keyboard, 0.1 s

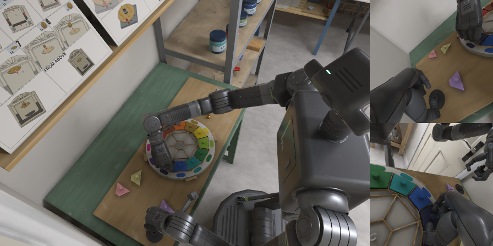R -134 1015 492, 1 100 0, 33 0 -94, 15, tips 17 25 106, 17 67 108, 7 43 71, -10 41 62, -21 40 56. L -138 945 235, 0 100 0, 87 0 -49, 14, tips 17 -27 106, 17 -68 108, 6 -44 74, -10 -40 66, -21 -39 59. Base. Camera 1051, -5 82 57, 100 6 0

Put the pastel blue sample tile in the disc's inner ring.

R> r7 x1 little 0 0 1
